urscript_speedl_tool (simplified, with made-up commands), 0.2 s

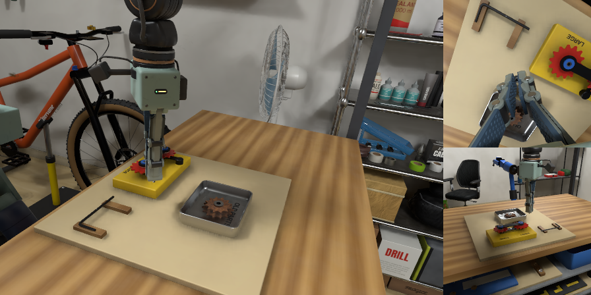R -95 274 497, 1 100 0, -39 1 92, 6. Base. Camera 372, 4 41 91, 100 -10 0

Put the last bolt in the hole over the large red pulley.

speedl(in_tool([-0.003, 0.069, -0.072, 0.00, 0.02, -1.94]), a=5)
rq_move(255)
set_base([0.000, 0.000, 0.00])
